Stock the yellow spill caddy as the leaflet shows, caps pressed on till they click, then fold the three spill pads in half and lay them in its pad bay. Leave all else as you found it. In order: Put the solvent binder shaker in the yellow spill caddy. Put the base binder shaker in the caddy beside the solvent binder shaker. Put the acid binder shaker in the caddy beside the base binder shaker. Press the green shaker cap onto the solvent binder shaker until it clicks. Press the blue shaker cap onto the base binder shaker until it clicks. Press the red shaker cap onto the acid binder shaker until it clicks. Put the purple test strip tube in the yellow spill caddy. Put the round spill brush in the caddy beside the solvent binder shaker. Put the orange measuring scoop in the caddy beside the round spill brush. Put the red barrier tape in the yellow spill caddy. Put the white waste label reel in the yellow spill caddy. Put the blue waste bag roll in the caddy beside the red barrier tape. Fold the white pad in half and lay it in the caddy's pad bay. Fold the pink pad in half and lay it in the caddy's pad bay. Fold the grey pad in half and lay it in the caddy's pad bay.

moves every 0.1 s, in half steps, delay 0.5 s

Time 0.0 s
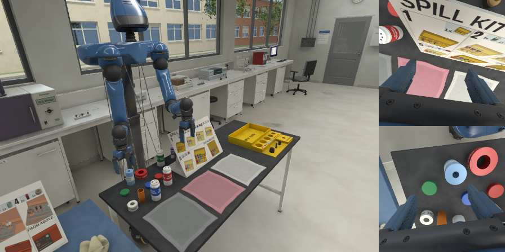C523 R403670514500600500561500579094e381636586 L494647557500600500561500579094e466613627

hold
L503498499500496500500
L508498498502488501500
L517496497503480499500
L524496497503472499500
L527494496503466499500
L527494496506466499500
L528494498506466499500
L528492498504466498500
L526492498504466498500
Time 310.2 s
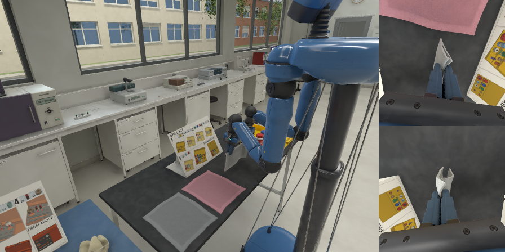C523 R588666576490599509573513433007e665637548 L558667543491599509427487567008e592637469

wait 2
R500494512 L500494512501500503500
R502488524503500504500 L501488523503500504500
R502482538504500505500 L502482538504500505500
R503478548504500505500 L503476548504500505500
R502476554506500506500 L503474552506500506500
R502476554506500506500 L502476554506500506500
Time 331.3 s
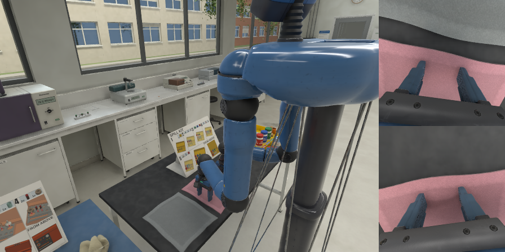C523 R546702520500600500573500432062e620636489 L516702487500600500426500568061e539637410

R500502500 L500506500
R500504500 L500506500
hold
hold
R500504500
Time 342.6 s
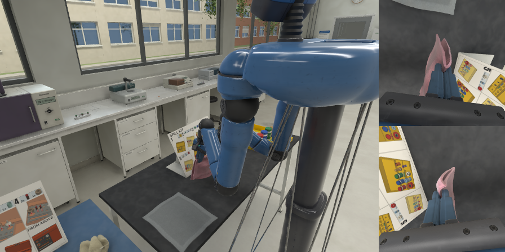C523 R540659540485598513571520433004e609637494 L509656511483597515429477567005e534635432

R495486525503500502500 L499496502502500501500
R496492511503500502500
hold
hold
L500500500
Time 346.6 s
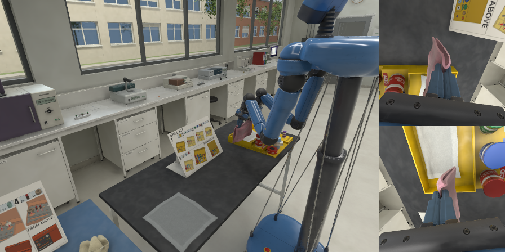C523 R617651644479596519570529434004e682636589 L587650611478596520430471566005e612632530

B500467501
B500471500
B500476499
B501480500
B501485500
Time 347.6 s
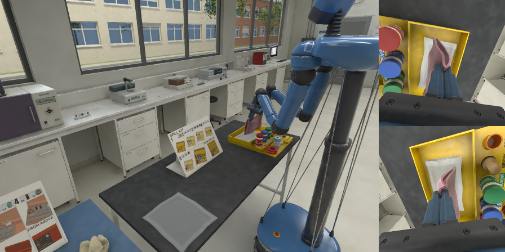C523 R645651675479596519570529434004e709636619 L614650641478596520430471565005e640632560

R500498500
hold
hold
hold
hold
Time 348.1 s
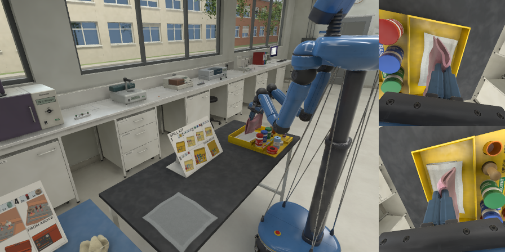C523 R646651677479596519570529434004e711636621 L616650644478596520430471565005e642632563

hold
hold
hold
R505506496498500499500 L505506496498500499500
R509514492497500496500 L508514493497500496500
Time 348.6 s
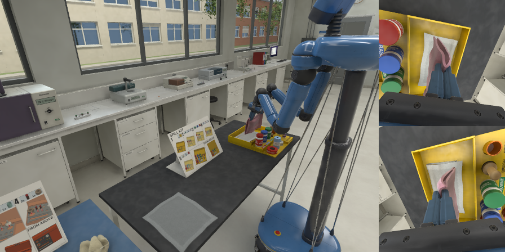C523 R646651677479596519570529434004e711636621 L616650644479596520430471565005e642632562

R513522489496500495500 L513522489496500495500
R517526487497500494500 L516526484494500494500
R519528483495498493500 L519530483494498494500
R519530483495498493500 L519532483493498492500
R519530483495500493500 L517530482493500492500
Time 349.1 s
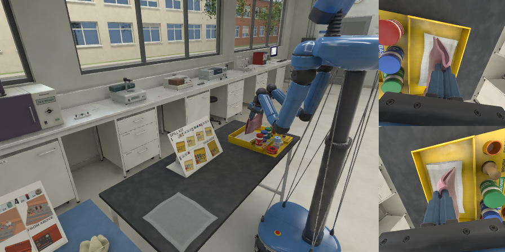C523 R646651676479596519570528434004e711636621 L616651643479596520430471566005e642632562

R517530487493500492500 L515528486492500493500
R511528492493500492500 L509528492492500493500
R503526499494500494500 L501528498495500493500
R492524507494500494500 L492524507495500493500
R483522513495500493500 L483522513494500494500
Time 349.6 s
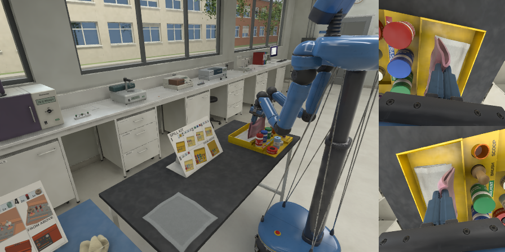C523 R651659672485598514572521434004e715636618 L621659639485598514428479566005e643633559

R480522519497500494500 L480522519494500494500
R479522520496500495500 L480522519496500495500
R480522519496500495500 L479520518496500495500
R481522517496500495500 L480522519496500495500
R480520519496500495500 L480522519497500496500
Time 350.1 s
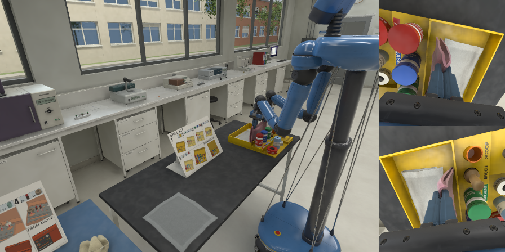C523 R653666671491599508573512433004e715636618 L622666638492599509427488567005e642633559

R480520519 L481522517497500496500
R480522519497500496500 L479522518496500495500
R480524519496500495500 L479522518495500497500
R481524517496500495500 L481522517497500498500
R481524517496500495500 L481524517497500496500
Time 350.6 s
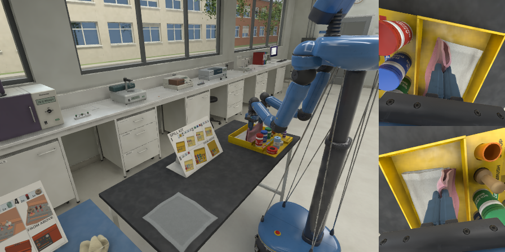C523 R647673676496600504573506432004e708635624 L616673643496600504427495568005e639631565

R484524516496500495500 L482524515496500495500
R484524516497500496500 L482524515496500495500
R482526515497500496500 L483526513496500495500
R482526515496500495500 L483526513497500496500
R485526514 L484526516497500496500
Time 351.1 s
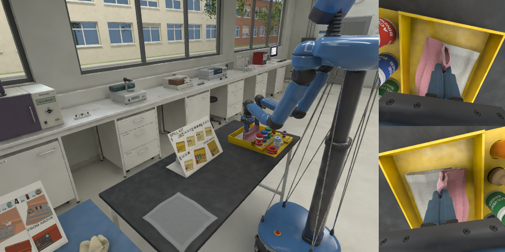C523 R641679681500600500574500432004e701633630 L611679648500600500426499568005e635628572

R485526514497500496500 L484528516496500495500
R485528514496500495500 L485528514
R485528514 L486526513497500498500
R490522510498500499500 L488522509497500498500
R492514507498500499500 L492514507
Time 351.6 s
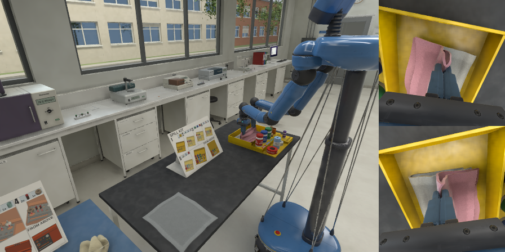C523 R636687686504600497573495432004e694630636 L606687653504600497427505568005e631623579

R496506503 L496506503
R500500500
hold
R500500500499500497500
R500500500 L500502500
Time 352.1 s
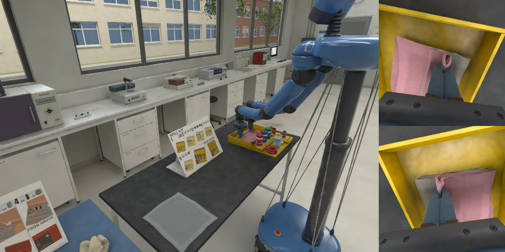C523 R632694690507600494573491433004e688626641 L602694657507600493427510567005e626616588

hold
hold
hold
R501500498500500500517 L501500498499500497517
R500500500
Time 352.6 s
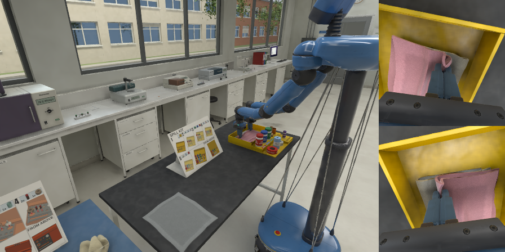C523 R632695690508599493573490433004e687625642 L602695657507600494427509567005e626615589

hold
hold
hold
L500498500
hold
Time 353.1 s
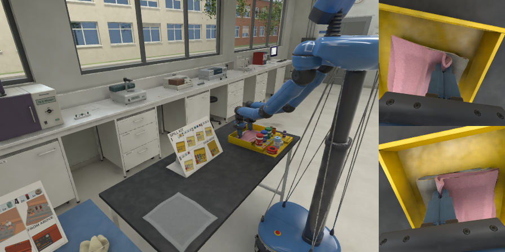C523 R632695690508599493573490433004e687625642 L602695657508599493427510567005e625615590

hold
hold
hold
hold
R499500502501500503500 L499500502501500503500
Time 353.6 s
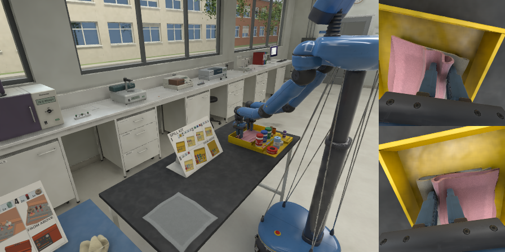C523 R632695690508599493573490433021e687625642 L601696657508599493427511567022e625614590

R496500503503500504500 L496498503503500504500
R495498504504500505500 L495498504504500505500
R494498506506500506500 L494500506506500506500
R495500504506500506500 L495500504504500505500
R493500505506500506500 L494500503504500505500
R493500505505500507500 L494498506506500506500
R495500504503500506500 L494498506506500506500
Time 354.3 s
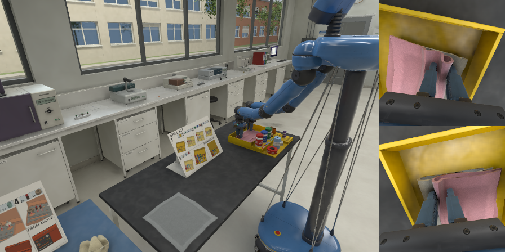C523 R631695691506600494573492432021e687625642 L601695658506600494427508567022e625615589

R495498504504500505500 L494498506504500505500
R494498506506500506500 L494500506504500505500
R494500506506500506500 L494500506506500506500
R494500506504500505500 L495500504504500505500
R496498503503498504500 L496500503503500504500
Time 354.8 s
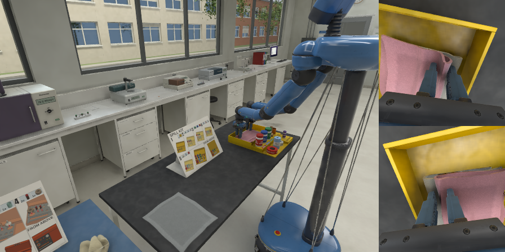C523 R629695692500600499574499432021e689627641 L599695659501600499426501568022e627617587

R497492501 L496492503
R499480502502500501500 L499478502
R501464498 L501462498502500501500
R506450494 L506450494
R515446486 L515448486
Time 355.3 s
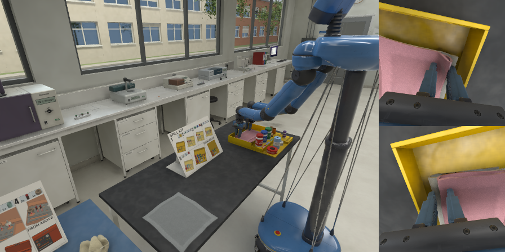C523 R628695694496600504574506433021e690628640 L598695661497600503426495568022e627618586

R527454476501500503500 L524454477501500503500
R534460469503500504500 L534460469503500504500
R537460468503500504500 L538460466
R537460468 L538460466501500503500
R537462468502500501500 L537462468501500503500
